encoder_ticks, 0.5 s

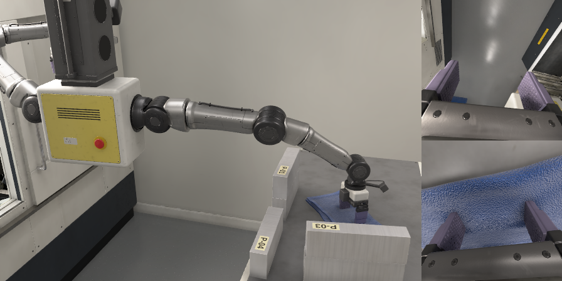R joints 8 91 -80 36 -22 57 -15, 99 -896 1274, 0 0 -100, -89 -45 0, 94. L joints -14 125 39 118 130 -90 45, 368 316 1687, 0 0 -100, 0 -100 0, 94. Torso joints 761. Camera -1297 -765 2082, 90 24 -37, 25 -97 -3
2142,3087,1136,2457,1803,2699,1882,94,1889,3475,2488,3393,3525,1022,2558,94,761

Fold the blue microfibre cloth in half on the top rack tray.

2098,3169,1121,2646,1854,2588,2271,94,1890,3475,2488,3393,3525,1021,2558,94,761
